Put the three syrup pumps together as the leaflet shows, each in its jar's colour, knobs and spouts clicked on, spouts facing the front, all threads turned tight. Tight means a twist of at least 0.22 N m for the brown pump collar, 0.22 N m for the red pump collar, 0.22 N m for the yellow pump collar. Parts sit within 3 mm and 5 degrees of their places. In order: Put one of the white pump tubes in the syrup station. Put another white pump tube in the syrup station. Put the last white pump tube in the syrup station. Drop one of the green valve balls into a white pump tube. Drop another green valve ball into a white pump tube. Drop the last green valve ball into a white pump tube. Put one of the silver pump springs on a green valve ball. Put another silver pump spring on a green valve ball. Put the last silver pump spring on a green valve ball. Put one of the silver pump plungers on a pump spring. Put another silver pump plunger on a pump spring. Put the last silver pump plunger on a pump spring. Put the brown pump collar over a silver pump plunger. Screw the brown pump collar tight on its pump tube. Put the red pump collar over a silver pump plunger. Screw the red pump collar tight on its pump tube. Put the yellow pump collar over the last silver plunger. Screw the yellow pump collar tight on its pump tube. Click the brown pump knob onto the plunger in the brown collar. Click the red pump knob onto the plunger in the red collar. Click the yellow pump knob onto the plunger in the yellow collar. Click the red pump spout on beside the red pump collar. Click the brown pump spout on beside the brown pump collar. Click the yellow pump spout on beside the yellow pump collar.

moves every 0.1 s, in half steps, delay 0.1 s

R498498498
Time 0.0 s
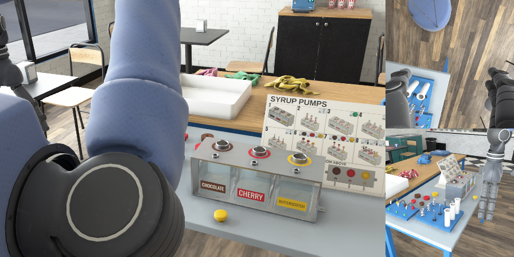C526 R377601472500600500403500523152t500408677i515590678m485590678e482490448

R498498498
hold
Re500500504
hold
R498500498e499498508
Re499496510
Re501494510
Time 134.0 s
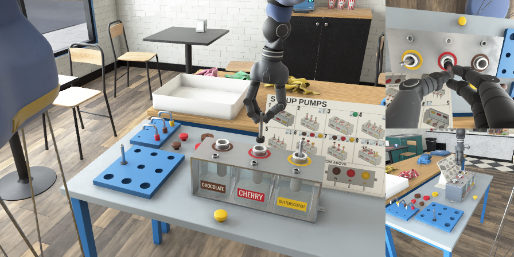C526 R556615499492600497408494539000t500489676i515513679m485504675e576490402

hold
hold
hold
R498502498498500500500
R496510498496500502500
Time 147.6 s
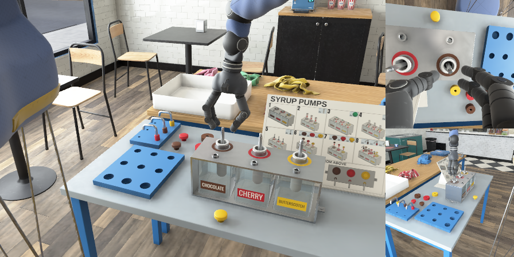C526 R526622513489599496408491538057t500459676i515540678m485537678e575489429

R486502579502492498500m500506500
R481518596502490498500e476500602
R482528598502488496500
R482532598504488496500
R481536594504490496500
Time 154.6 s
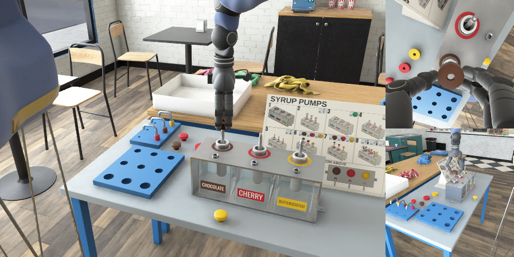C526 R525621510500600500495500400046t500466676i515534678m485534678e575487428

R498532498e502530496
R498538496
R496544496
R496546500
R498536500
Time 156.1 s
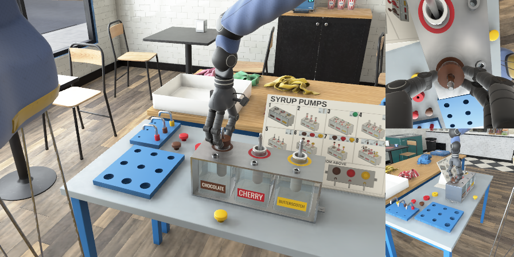C526 R526636510500600500424500435046t500466676i515534678m485534678e575496430

R498500498500598500500
R498500498502596500500
R498500496502596498500e501504492
R498500496500598498500
R496500498500598500500
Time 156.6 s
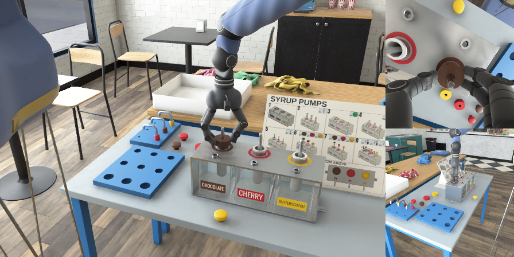C526 R526636509500600500402500519046t500465676i515534678m485533678e575497429

R496500498500596500500
R496500496500596498500e502506494
R496500496500598498500
R496500498500598500500e500506496
R496500498500596500500
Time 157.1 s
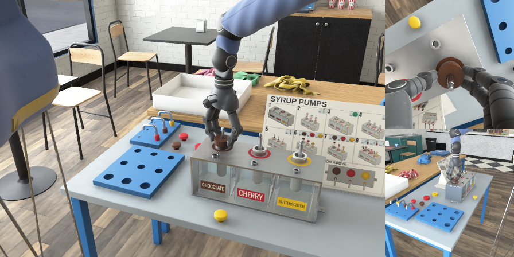C526 R526636509500600500454500589046t500465676i515534678m485533678e575499428

R496500498500596498500
R494500498500598498500e500504500
R494500498500598500500
R494500498500598500500
R494500498500596500500e500506498
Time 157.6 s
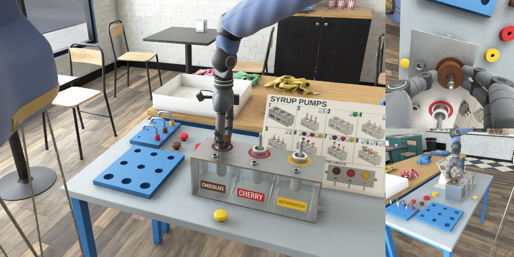C526 R525636509500600500541500591046t500465676i515534678m485533678e575500427

R494500500500590500500
R494500500500558500500
hold
hold
hold
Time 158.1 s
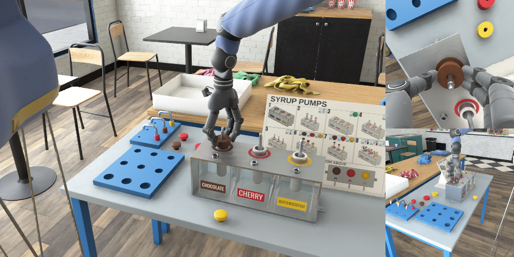C526 R525636509500600501575500566046t500465676i515534678m485533678e575501427

R498496498
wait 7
R496498498t500514497i500489497m500490498
R496500500500498500500t500504499i500497499m500497499
Rt500499500i500501500m500501500
R496500498500496500500t500498500i500502500m500502500
R496500498500488500500t500497500i500503500m500503500
R496500498500478500500t500496500i500504500m500504500
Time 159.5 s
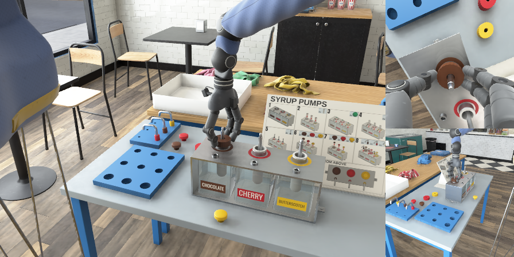C526 R525636509500600501573500569050t500463677i515536678m485536678e575501427

R498498498500456500500t500496500i500504500m500505500
R498496498500434500500m500503500
R500496498500418500500i500501500e498496504
R500496498500410500500
R500496500500408500500
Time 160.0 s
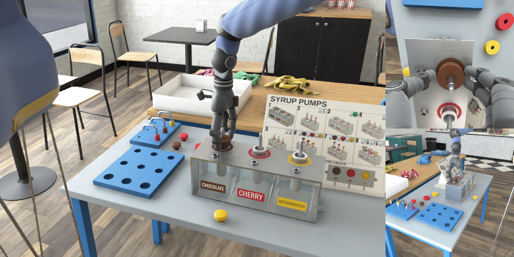C526 R525636509500600500526500597059t500459676i515540678m485540678e575500427

R498496498500406500500e500494502
R498496500500406500500
R500496500500406500500
R500498498500406500500e500498500
R498498498500406500500
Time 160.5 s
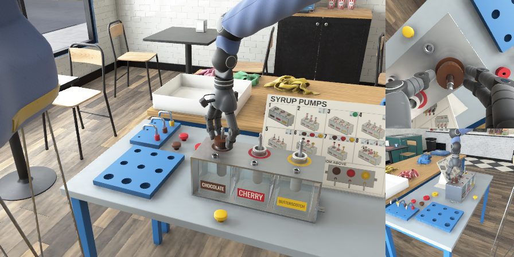C526 R526636509500600500442500581059t500459676i515540678m485540678e575499428

R498496500500404500500e500492504
R498496500500406500500
R498496502500406500500
R498496500500406500500e500496502
R498496500500406500500
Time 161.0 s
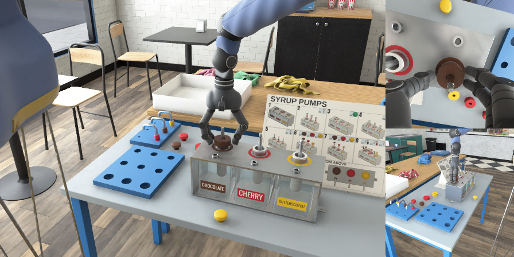C526 R526636509500600500400500506059t500459676i515540678m485540678e575498429

R496496500500406500500
R496498500500406500500e500494504
R496498500500406500500
R496496500500406500500
R496496498500406500500e500496502
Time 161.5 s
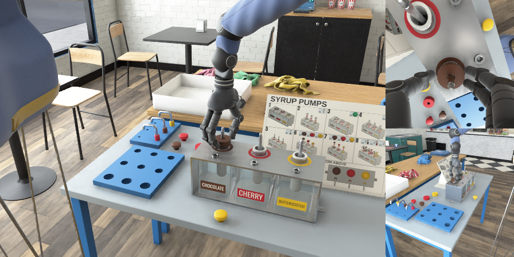C526 R526636510500600500432500427059t500459676i515540678m485540678e575496431

R496496498502406500500
R496496498500406500500e502492500
R496496498500406500500
R496496500500406500500e498494506
R496498498500406500500
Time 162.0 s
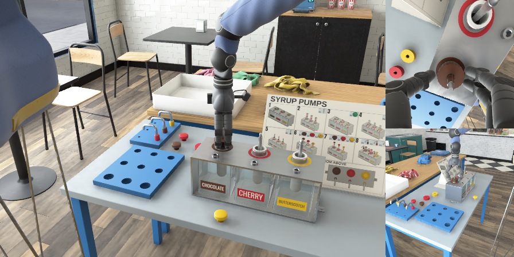C526 R525636510500600500514500401059t500459676i515540678m485540678e575494432

R496496498500404502500e500492500
R496496496500406502500
R496496498500406500500
R498498496500406500500e500494502
R498498496500406500500
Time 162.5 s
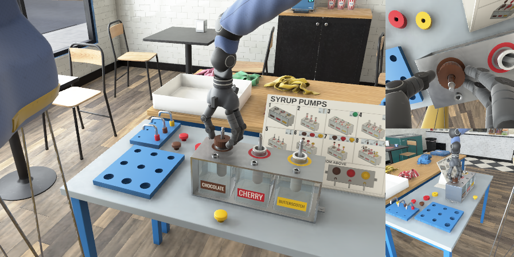C526 R525636510500600500586500448059t500459676i515540678m485540678e574492433

R498496496500406500500
R498496496500406500500e502492500
R498496496500418500500
R496496498500452500500
hold
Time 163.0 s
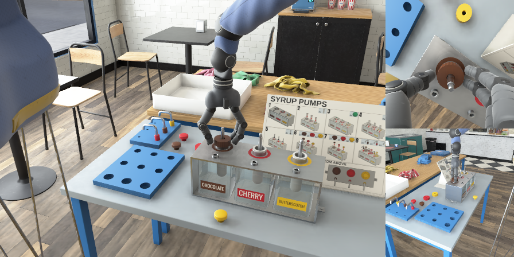C526 R525636509500600500597500526059t500459676i515540678m485540678e574491434

hold
Rt500501500i500499500m500499500
R498498498500502500500t500505500i500495500m500495500e501510492
R498498498500504500500e501518488
R498496498500506500500t500505500i500495500m500495500e503516486
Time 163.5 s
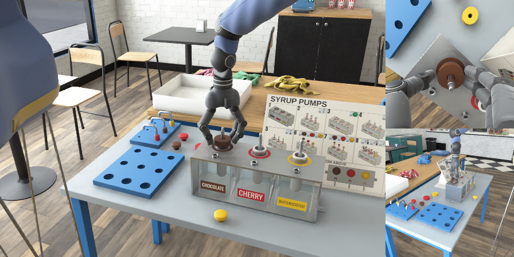C526 R525636509500600500596500527054t500461677i515538678m485538678e574492433

R498496498500512500500t500505500i500495500m500499500
R496498498500522500500t500501500i500500501
R496498500500544498500t500507498i500495499m500494499
R496498500500566498500t500514496i500489497m500488497
R498498500500582500500t500519494i500484496m500484496
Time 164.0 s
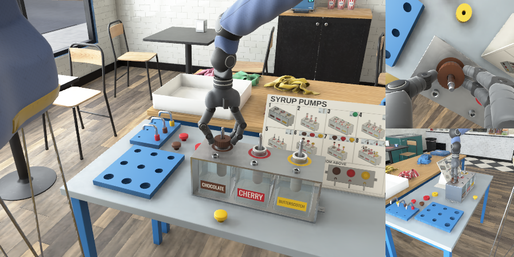C526 R525636509500600500600500502048t500465676i515535678m485536678e574494432

R498496500500590500500e502504494
R498496500500594500500t500519494i500484496m500484496
R498496500500594498500
R498496500500594498500t500519495e502504496
R498496500502594498500
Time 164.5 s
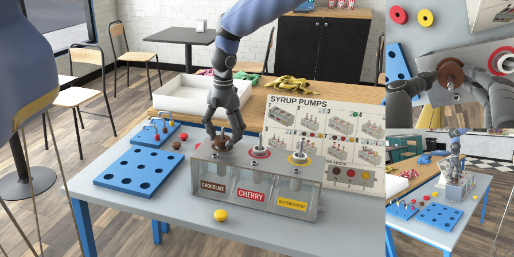C526 R525636510500600500567500426046t500466676i515534678m485535678e575496431

R498496500502596498500
R498496498500596500500
R498496500500594500500e500504498
R498496498500594500500
R498496498500594500500
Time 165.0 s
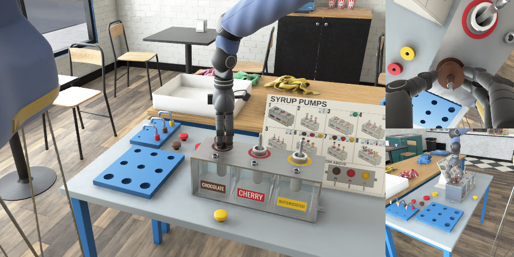C526 R525636510500600500485500401046t500466676i515534678m485535678e575497430

R498496498500596500500e500504496
R498496498500596498500
R496496498500594498500
R496496498500594500500
R498496498500594500500e502502494
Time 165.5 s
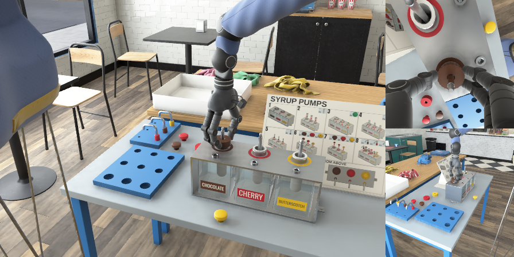C526 R526637509500600500414501449046t500466676i515534678m485534678e575499428

R498496498500596500500
R496496498500596500500
R496496498500594500500
R496496498500594500500e500504496
R496496498500596500500
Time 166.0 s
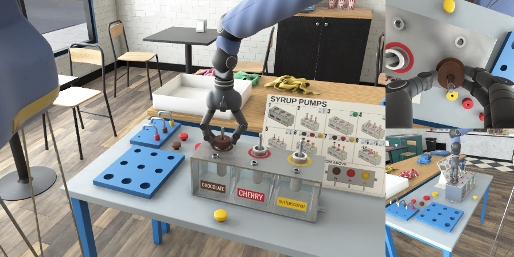C526 R526637509500600500406500535046t500466676i515534678m485534678e575500427

R496496498500596500500
R496496498500594500500e500504496
R496496498500594500500
R496496500500594498500
R496496498500596498500
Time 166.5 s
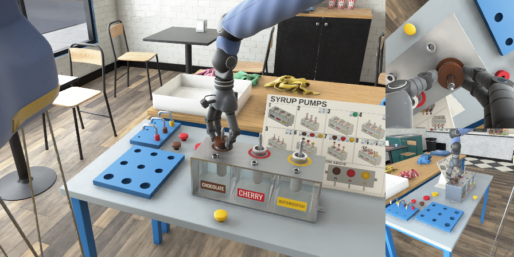C526 R526637509500600500468500595046t500466676i515534678m485534678e575502427

R496496500502596500500e500504494
R496498500502594500500
R496496498500594500500
R496496500500594500500e500502498
R496496500500584498500
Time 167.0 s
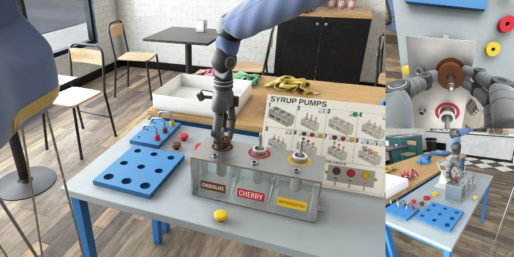C526 R525637509500600500553500585046t500466676i515534678m485534677e575503426

R496496500500548498500
hold
R496496498502502500500
hold
hold
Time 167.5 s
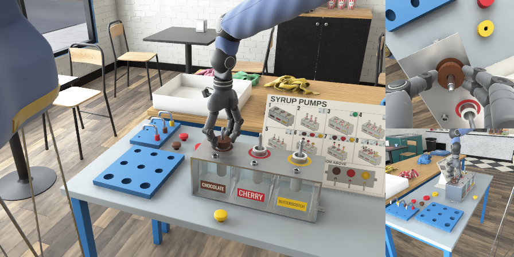C526 R525637509500600500576500565046t500466676i515534678m485534678e575503426

R496496498500498500500t500513497i500490498m500490499
Rt500503500i500498500m500498500
R498496500500496500500t500499500i500501500m500501500
R498496500500494500500t500498500i500502500m500502500
R498498498500488500500t500497500i500503500m500503500
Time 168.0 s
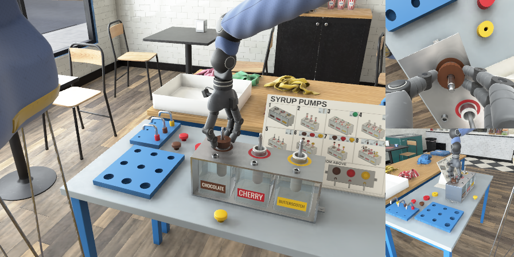C526 R525637509500600500575500566049t500464677i515536678m485536678e575503426

R498498498500478500500t500495500i500504500m500504500
R498498498500456500500m500504500
R498496498500434500500m500502500
R500496498500418500500e500496500
R500496498500410500500
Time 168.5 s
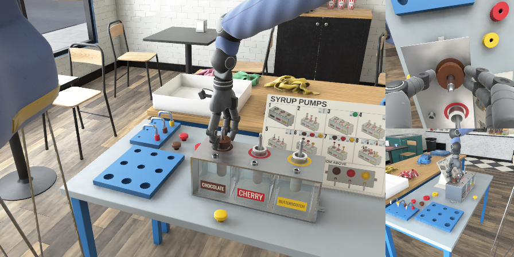C526 R525637509500600500543500590058t500459677i515539678m485540678e575503426

R498496498500408500500
R498498496500406500500e500492502
R500498498500406500500
R500496500500406500500
R498498500500406500500
